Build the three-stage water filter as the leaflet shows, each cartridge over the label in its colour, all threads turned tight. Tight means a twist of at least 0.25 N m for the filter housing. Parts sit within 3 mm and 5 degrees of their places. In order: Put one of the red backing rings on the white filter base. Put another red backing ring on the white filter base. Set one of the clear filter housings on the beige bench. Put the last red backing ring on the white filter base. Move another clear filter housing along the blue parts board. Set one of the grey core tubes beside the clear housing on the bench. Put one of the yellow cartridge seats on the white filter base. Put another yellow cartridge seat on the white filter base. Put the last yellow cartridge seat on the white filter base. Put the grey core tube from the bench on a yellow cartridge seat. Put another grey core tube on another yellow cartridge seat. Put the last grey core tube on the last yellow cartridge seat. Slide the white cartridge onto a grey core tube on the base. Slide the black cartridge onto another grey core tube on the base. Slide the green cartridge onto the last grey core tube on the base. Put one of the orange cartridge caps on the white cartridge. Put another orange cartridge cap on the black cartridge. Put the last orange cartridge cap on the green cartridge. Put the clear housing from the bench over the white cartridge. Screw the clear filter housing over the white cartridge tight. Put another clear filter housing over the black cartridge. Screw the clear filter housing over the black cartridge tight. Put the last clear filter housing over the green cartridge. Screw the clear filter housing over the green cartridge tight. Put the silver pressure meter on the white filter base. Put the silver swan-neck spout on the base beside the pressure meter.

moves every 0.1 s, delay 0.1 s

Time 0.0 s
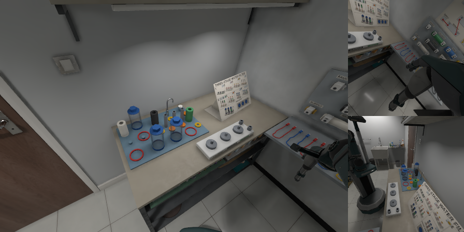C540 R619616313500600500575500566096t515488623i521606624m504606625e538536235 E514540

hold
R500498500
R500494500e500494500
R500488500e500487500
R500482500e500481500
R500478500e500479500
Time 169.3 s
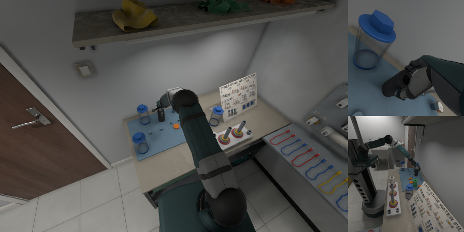C549 R476696432500600500467500594048t515512625i525575626m506577627e511587342 E490549

Rt501515498i499498499m500495497
Rt502522496i499495498m500492497
Rt501519497i499493499
Rt501520497i499489499m500488498
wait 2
Rt501521496i499490498
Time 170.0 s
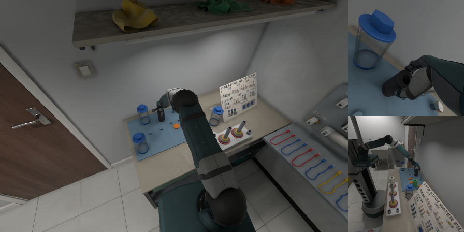C549 R476696432500600500467500594047t515515624i524576626m507577626e511587342 E490549

R505492499500501500500
R513479496500502500500
R526471492500504500500
R539473487500505500500
R547479485500507500500
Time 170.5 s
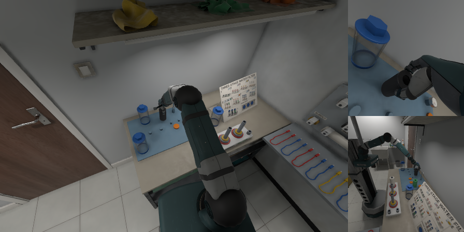C549 R483688430500600500470500596047t515515624i524576625m507577626e517576339 E490549

R551482483500508500500
R552482482500508500500
R551482482499508499500
R551483482499508499500
R551483482499509500500
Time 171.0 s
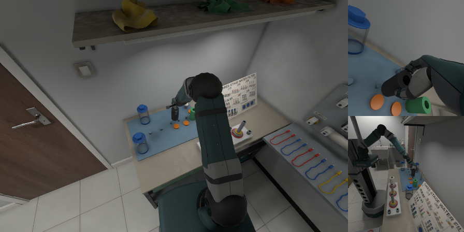C549 R509679420500600500484500599047t515515624i524576625m507577626e529561331 E490549

R551483481500509500500
R551482480500509500500
R551482479499509499500
R551482479499509499500
R551483479500510500500
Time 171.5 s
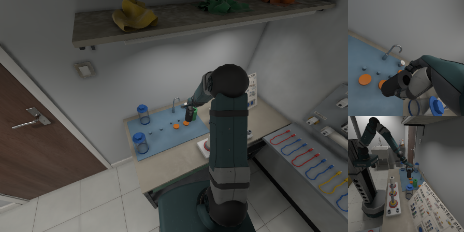C549 R535669409500600500501500600047t515515624i524576625m507577626e539550321 E490549

R551482478500511500500
R550482477499511500500
R550482477499510500500
R550482476499511499500
R550482476500511499500
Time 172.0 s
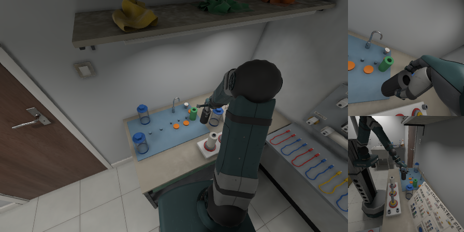C549 R560660398500600500520500598047t515515624i524575625m507577626e547542308 E490549

R550482475500511500500
R549482475499512500500
R548483475499511500500
R545485476500510499500
R536490480500509499500t500521497i499491499m499489497
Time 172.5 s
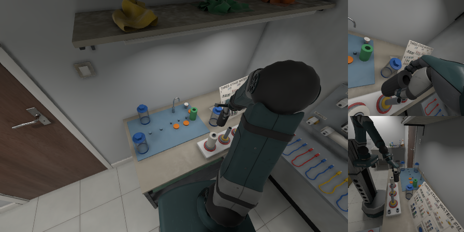C549 R584651385500600500540500592046t515515624i524575625m507577626e551537297 E490549

R525496486500506500500
R515500493499503500500
hold
R503500499
hold
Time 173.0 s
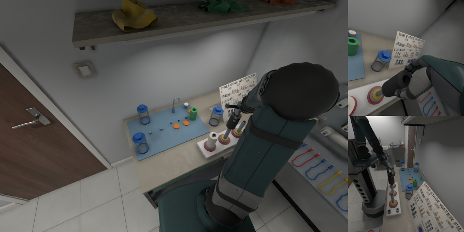C549 R593650380500600500546501589047t515515625i524576626m506577626e553537295 E490549

hold
hold
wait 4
R500505500
R500511501
R500511501
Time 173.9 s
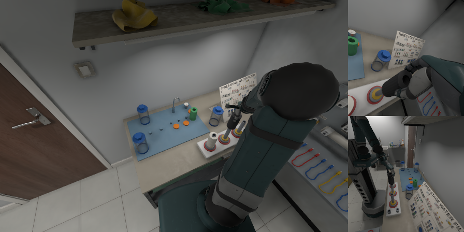C549 R593651380500600500546500589047t515515625i524576626m506577626e554538297 E490549

R500509500
R500507499
R500507500
R500507500
R500506500
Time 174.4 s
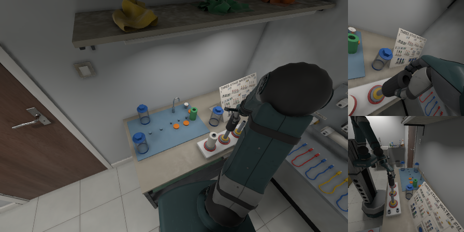C549 R593656380500600500546500589047t515515625i524576626m506577626e555539299 E490549

R500503500
hold
hold
R500506500
R500514499
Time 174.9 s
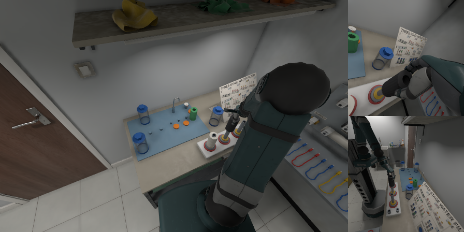C549 R593658380500600500546500589047t515515625i524576626m506577626e556540301 E490549

R500524499
R500531500
R500535500
R499535500
R499535499
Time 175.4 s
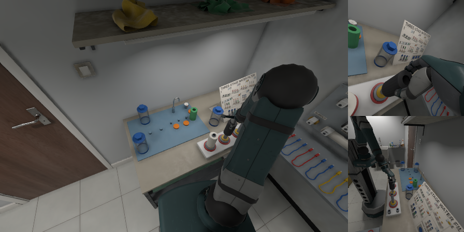C549 R593672380500600499546501589047t515515625i524576626m506577626e561547311 E490549

R500532499
R500522499
R500510500
R500502500
R500500500
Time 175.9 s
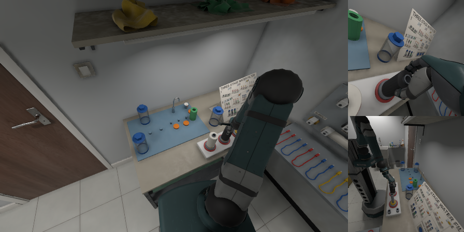C549 R593684380500600500546501589047t515515625i524576626m506577626e565553317 E490549

hold
hold
Rt500516498i500493499m500492498
Rt500505500i500498500m500497500
Rt500499500i500501500m500501500
Rt500497500i500504500m500503500
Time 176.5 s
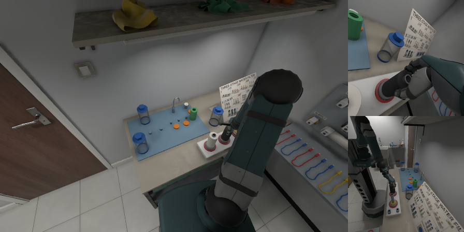C549 R593684380500600500546500589050t515513625i524577626m506578626e565553317 E490549

Rt500496500i500505500m500505500
Rt500488499i500514499m500514499
Rt500491499i500511499m500511499
Rt500495500i500508500m500507500
Ri500502500m500501500
hold
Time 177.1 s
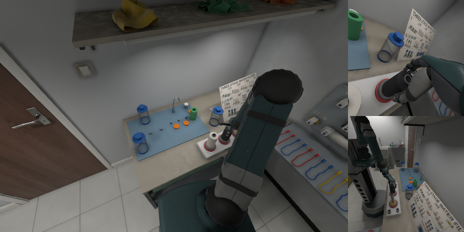C549 R593684380500600500546500589071t515504625i524590625m506590625e565553317 E490549

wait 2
R500482500
R498465502
R491460510501497500500
R482468520500494500500
R474486532500492500500
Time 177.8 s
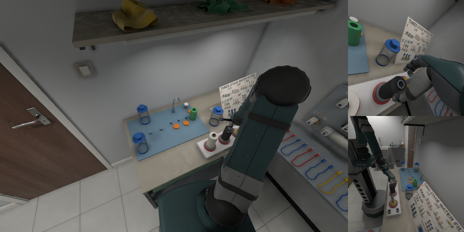C549 R591671383500600500544500590071t515504625i524590625m506590625e559546311 E490549

R468502539500490500500
R464512542500490500500
R462514542500490500500
R461514541500491500500
R460513540501491500500
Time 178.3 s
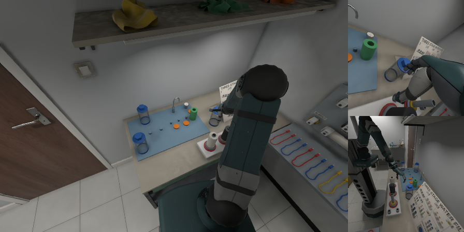C549 R574673403500600499527501596071t515504625i524590625m506590625e553553322 E490549

R460513540501491500500
R460513540501491500500
R460513539500492500500
R460514538500493500500
R463514535501493500500
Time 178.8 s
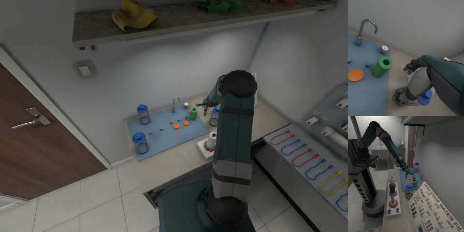C549 R554680423500600499512501599071t515504625i524590625m506590625e546566335 E490549

R467515530501494500500
R477514520
R487511511501498500500
R494506505501499500500
hold
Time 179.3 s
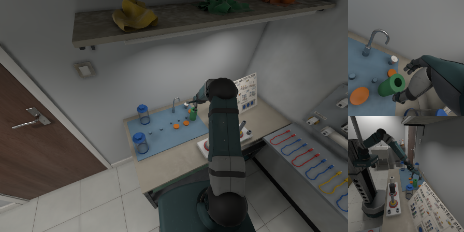C549 R542687435500600500504500600071t515504625i524590625m506590625e541575341 E490549

hold
hold
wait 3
R500504499
R500508499
R500512499
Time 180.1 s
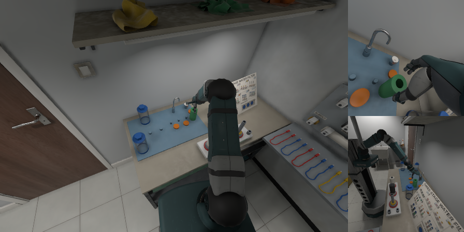C549 R541689435500600500504500600071t515504625i524590625m506590625e541576342 E490549

R500514500
R500514500
R500512500
R500509500
R500506499
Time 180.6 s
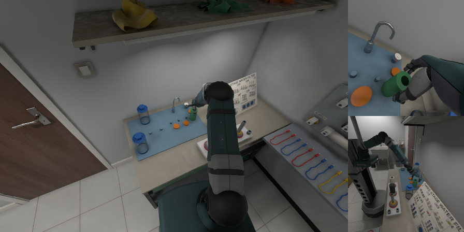C549 R541695435500600500504500600071t515504625i524590625m506590625e541580344 E490549

hold
hold
R501500500
hold
R500500500
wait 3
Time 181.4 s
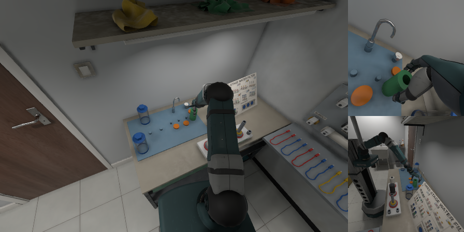C549 R541696435500600500504500600071t515504625i524590625m506590625e541580344 E490549

Rt501510500i500488500m500488500
Ri500487500
Rt500510500i500488500m500488500
Rt500509500i500488500m500488500
Rt500504500i500489500m500489500
Rt500505499i499498500m500498499
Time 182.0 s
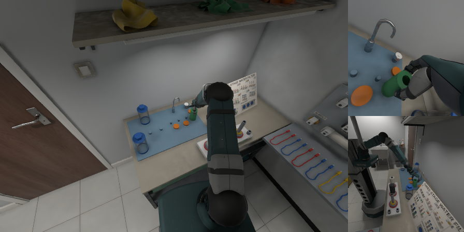C549 R541696435500600500504500600048t515512625i525574626m506575626e541580344 E490549

Rt501515498i499498499m500497498
Rt502523496i499496498m500496497
Rt501520497i499493498m500493497
Rt501521496i499488498m500488497
hold
hold
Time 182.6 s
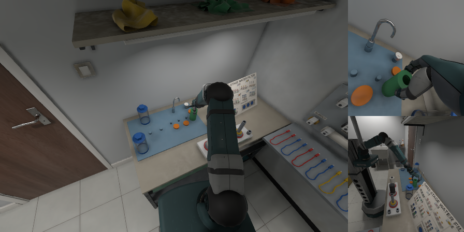C549 R541696435500600500504500600046t515514624i524575625m506576625e541581344 E490549

hold
R504482499500501500500
R509464497500502500500
R516453493500503500500
R522451489500504500500
R526450488500505500500
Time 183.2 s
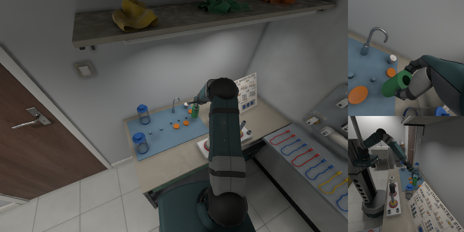C549 R546682433500600500507500600046t515514624i524575625m506576625e544568337 E490549

R528450488499505500500
R529452488499505500500
R530453487500505500500
R534458484500506500500
R538465482500507500500
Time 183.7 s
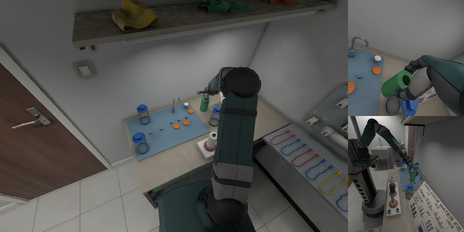C549 R561657426500600501517500599046t515514624i524575625m506576625e548553323 E490549

R545478479499508500500
R550490477499509500500
R552497474499510500500
R552498473500510500500
R551498472500510500500
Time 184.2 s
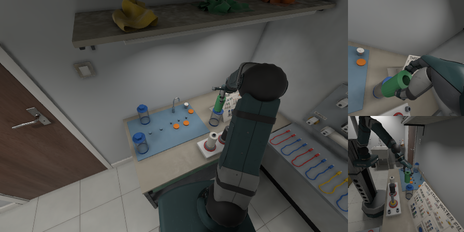C549 R585649414500600500533500594046t515514624i524575625m506576625e556548315 E490549

R551498473500510500500
R551498472500511500500
R551498472500511500500
R547499473500510500500
R542501475500508499500
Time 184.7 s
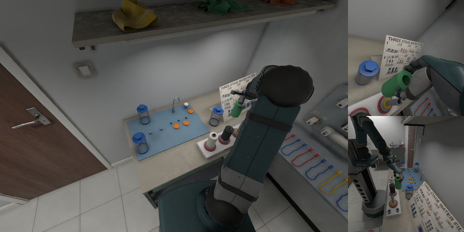C549 R610648400499600500551500586046t515514624i524575625m506576625e563546309 E490549

R531503482500506499500
R519504488500504500500
R509503494
hold
hold
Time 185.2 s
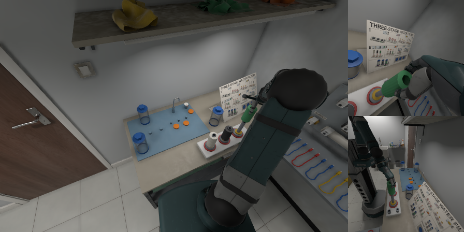C549 R621650393500600500558500582046t515514624i524575625m506576625e567547308 E490549

hold
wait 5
R500505500
R500511500t502521497
R500512501
R500509501
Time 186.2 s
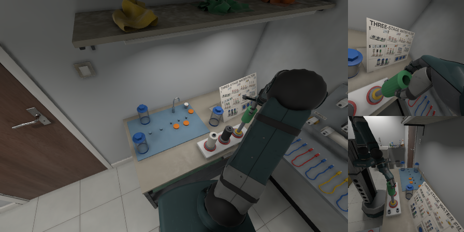C549 R622653393500600500557500582046t516514624i524575625m506576625e568548309 E490549

R500508500
R500508499
R500507499
R500505500
hold
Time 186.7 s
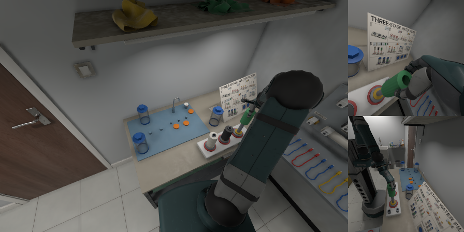C549 R622657393500600500557500582046t516514624i524575625m506575625e569550311 E490549

R500500500
hold
hold
R500506500
R500514500
R500524500
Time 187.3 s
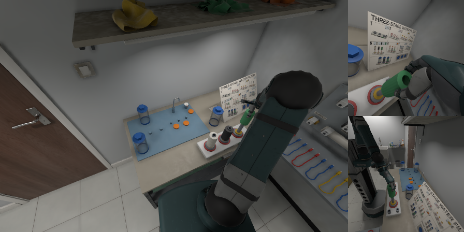C549 R622659393500600500557500582046t516514624i524575625m506575625e570551312 E490549

R500531499
R500535499
R500535500
R500534500
R500532500
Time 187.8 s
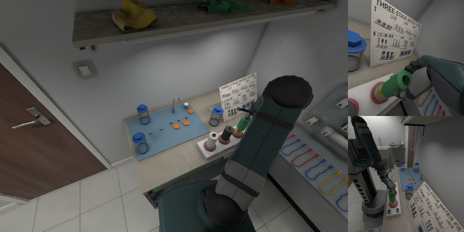C549 R622676393500600500557500582046t516514624i524575625m506575625e575560319 E490549

R500522500
R500510500
hold
hold
R500501500t500511499i500495499m500495499
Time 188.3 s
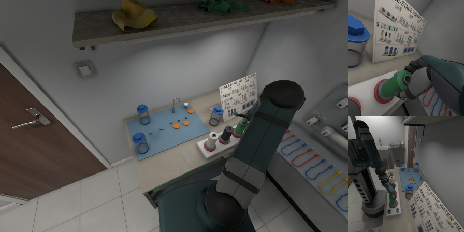C549 R622684393500600500557500582046t516514624i524575625m506575625e576563322 E490549

Rt500499500i500499500m500499500
Rt500498500i500502500m500502500
Rt500496500i500504500m500504500
Rt500491500i500513500m500512500
Rt500490500i500514500m500514500
Rt500494500i499510500m500510500
Rt499499500
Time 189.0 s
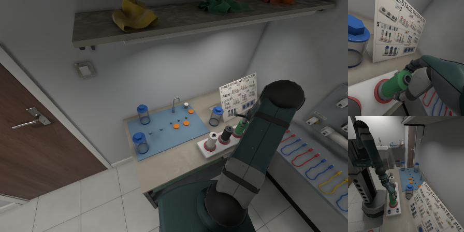C549 R622685393500600500557500582070t516503625i524588626m507588626e577563322 E490549

hold
hold
R500482500t500504500i500496500m500496500
R499464500
R496451500500499500500t500504500m500496500
R490453502499498500500t500502500i500499500m500499500
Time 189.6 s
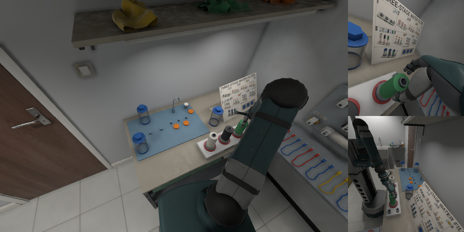C549 R621675393500600500557500582065t515506625i523586625m507587626e573556317 E490549

R474471507499495500500t500508500i500496500m500496499
R458492511500492500500t500502500i500498500m500498500
R449507513500490500500t500509500i500495500m500495500
R447512513500490500500t500497500i500502500m500502500
R447514513500490501500m500502500
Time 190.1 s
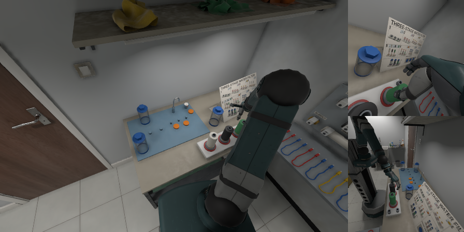C549 R604667397501600500547500588055t515513625i523582625m507582625e563551316 E490549

R446514513500490501500
R446514512500490500500
R446514511500489500500
R445515510500489500500
R446516510500490500500
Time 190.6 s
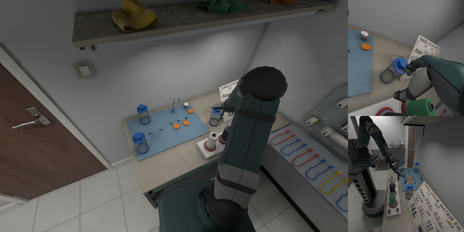C549 R576674404500600500529500596062t515509625i523585625m507585625e554553322 E490549

R447519509500490501500
R448521508500490501500
R448522508500490500500
R448523508500490500500
R448524507500490500500
